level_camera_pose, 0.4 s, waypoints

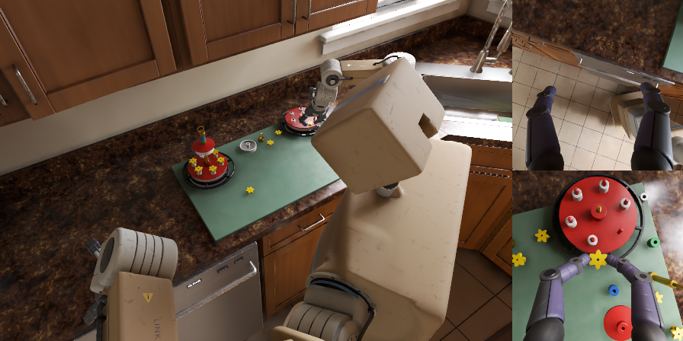R 185 832 1107, -11 89 45, 97 0 23, 23, tips 0 -19 146, 0 20 146. L -292 622 304, -37 88 30, 63 0 78, 126, tips 0 75 146, 0 -74 147. Base. Camera 917, -3 70 71, 100 4 0
R546708527489589545597500523023t500500500i500500500 L427656326463588530563500578126t500500500i500500500 B500500500

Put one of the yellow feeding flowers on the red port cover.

R533701549476588540586500551008t500507498i500490497
